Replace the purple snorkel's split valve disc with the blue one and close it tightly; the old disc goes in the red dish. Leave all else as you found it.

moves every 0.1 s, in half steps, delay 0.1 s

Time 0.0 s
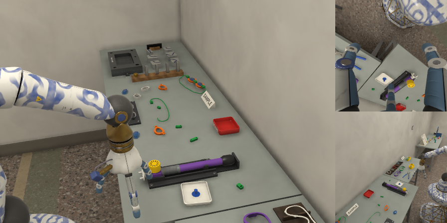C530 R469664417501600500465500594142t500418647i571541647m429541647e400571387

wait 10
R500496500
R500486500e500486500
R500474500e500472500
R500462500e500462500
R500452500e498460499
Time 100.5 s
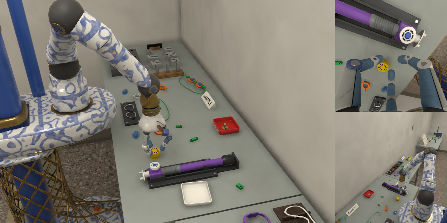C530 R482686492500600500400500496034t500473645i521512645m479512645e431562479

R507498431500504500500e475518472
R503500455e484514482
R501500475498502499500e493506492
R500500487
R501500496
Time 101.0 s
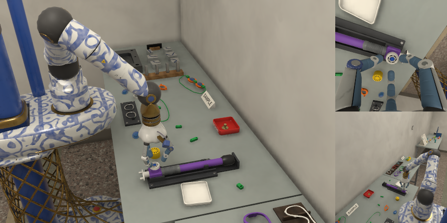C530 R483685478500600500400500499043t500471646i525515646m475515646e425566473

hold
hold
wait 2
R500516500501502502500
R498532501t500502500i498499500m502499500
R498528501t500504500i496498500m504498500
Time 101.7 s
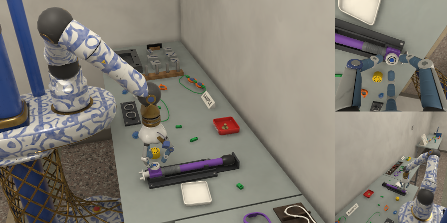C530 R483687478500600500400500499043t500471646i525515646m474515646e426567472

R498516501t500504500
R498508501t500504500i496498500m504498500
Rt500504500i496498500m504498500
Rt500504500i496498500m504498500
Rt500504500i496497500m504498500
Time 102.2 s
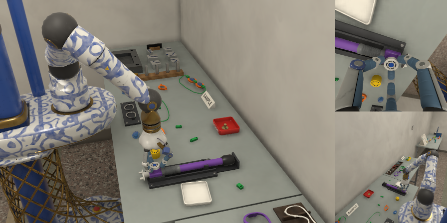C530 R483691478500600500400500500032t500476646i521512646m479512646e428569471

Rt500501499i498498499m503498499
R500498500t500504498i493496497m507496497
Rt500508496i489494494m511494494
R501498504496500501500m510494495
R502498506492500500500
R499498504495500497500
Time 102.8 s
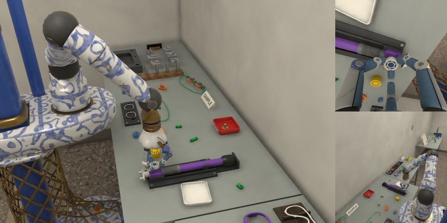C530 R483691478499600498400499500028t500478646i519511646m481511646e428568472

R496498499502500493500
R494500495508500493500
R498500492512500497500
R504500493509500503500
R507500496505500511500
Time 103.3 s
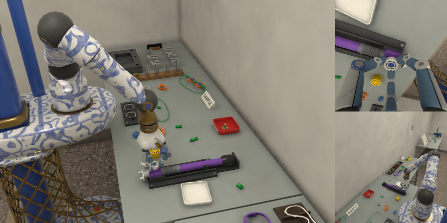C530 R482691477503600503400503500028t500478646i519511646m481511646e425569471

R508500500499500511500
R506500505492500509500
R502500508488500503500
R500500508491500497500
R497500503498500494500
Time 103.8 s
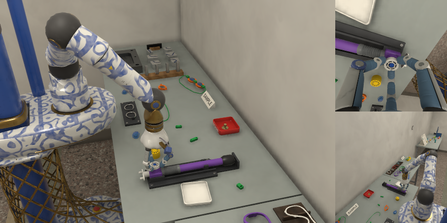C530 R483691478496600499400496500028t500479645i519512646m481512646e430570472

R497500497505500494500
R499500496505500496500
Ri491493496m510494495
hold
hold
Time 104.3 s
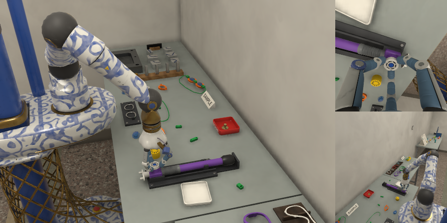C530 R483691478499600500400499500028t500478646i519511646m481511646e428569471

Rt500505498i493495497m508496497
Rt500502499i497499499m502498499
Rt500499500i500501500m499500500
Rt500499500i501501500m499501500
Rt500498500i502501500m499501500
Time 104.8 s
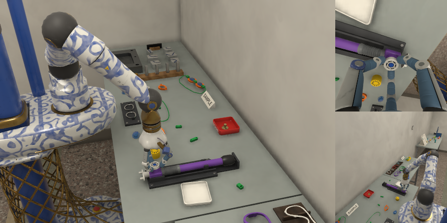C530 R483691478499600500400499500031t500477646i520512646m480512646e428569471

Rt500498500i502501500m498501500
Rt500496500i503502500m496502500
Ri503502500
R500488500t500497500i503501500m497502500
R500474506t500497500i503501500m497501500
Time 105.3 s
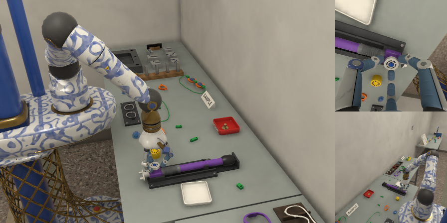C530 R483691478499600500400499500039t500473646i523514646m476514646e428569471

R498472530t500495500i505502500m495502500
R496478557500498500500
R494488593500496500500
R494500619500494500500
R494520614i501501500e555492538
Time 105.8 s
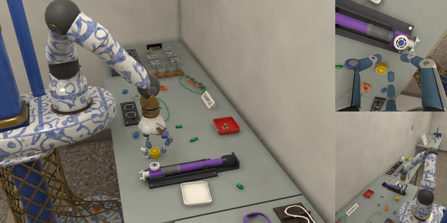C530 R482685494500600500400500498050t500467646i528516646m471516646e429562478

R494536593502496501500
R496538556502496501500
R498532521
R499522504
R500510500
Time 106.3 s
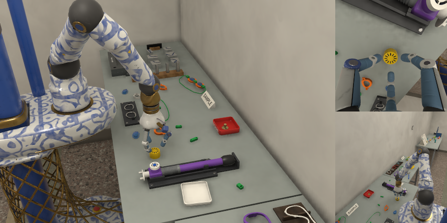C530 R481694511499600500400499495051t500467646i529517646m471516646e443563485

R500504500t500499500
R500502500500498500500
hold
R500498500
hold
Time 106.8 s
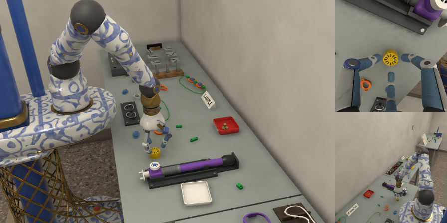C530 R481695511499600500400499494051t500466646i529517646m471516646e444564485

hold
hold
R501514502499500498500
R501528502
R501532502
R501526502t500501500i498499500m502499500
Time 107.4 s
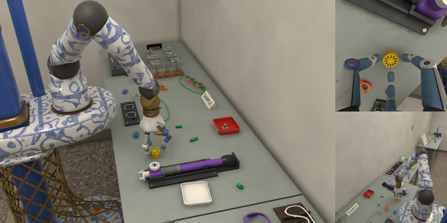C530 R481698511500600500400500494051t500466646i529517646m471516646e447566485

R499518502t500503500i496498500m504498500
R500508500
Rt500503500i496498500m504498500
R500500500t500503500i496498500m504498500
Rt500503500i496498500m504498500
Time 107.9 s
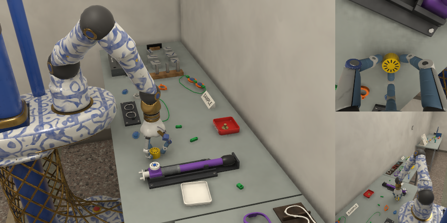C530 R481702511500600500400500494044t500469646i525515646m475514646e450569485

Rt500503500i496498500m504498500
Rt500499501i499499500m501500500
Rt500509497i488493494m512493494
Rt500519492i477486487m524487487
Rt500525488i470483481m530483481
hold
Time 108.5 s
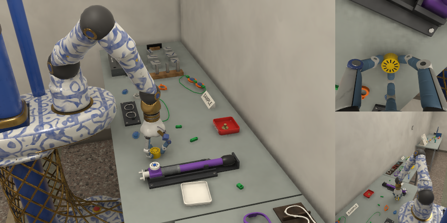C530 R481702511500600500400500494036t500472646i522512645m478512646e450569485

hold
R500492500i472484483
R499480498
R498456488
R500434473500502500500
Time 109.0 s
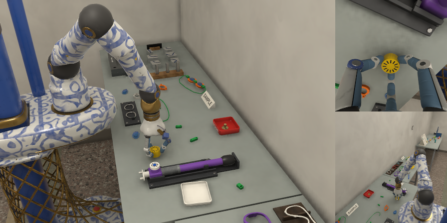C530 R481700511500600500400500494035t500473645i521512645m479513645e448567486

R503432439
R503442405500504500500e416486462
R504462393
R503482397500504500500
R502494422500504500500
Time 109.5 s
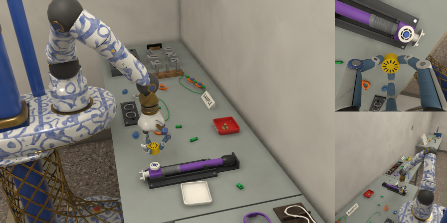C530 R481685492500600500400500496035t500473645i521512645m479513645e429561479

R502500449500504500500
R502500470m528482482
R502500485
R500500494
hold
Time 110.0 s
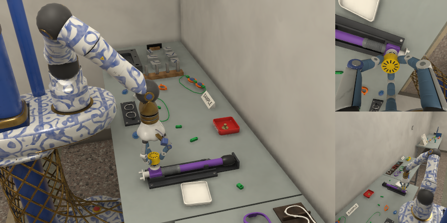C530 R482684479500600500400500499035t500473645i521512645m478512645e424564474

hold
hold
hold
R502506493
R503514489500502500500
R502516493
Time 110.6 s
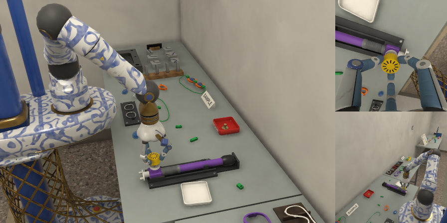C530 R482685478500600500400500499035t500473645i521512645m478512645e425564474

R501514498
R500514500
R500514500
R500510500
R500508500
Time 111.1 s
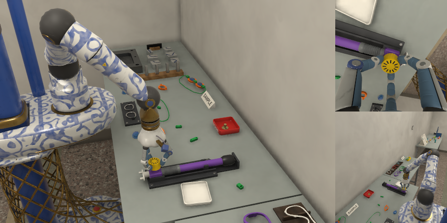C530 R482689477500600500400500500035t500473645i521512645m478512645e427567472

hold
hold
hold
R500500500500504500500
R500502500501528502500
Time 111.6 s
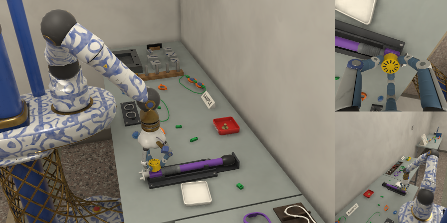C530 R482690477500600500400500500035t500473645i521512645m478512645e427568472

R500504500499556502500
R500506500498580501500
R498504501500600500500
R498504501501608502500
R499504502501608502500
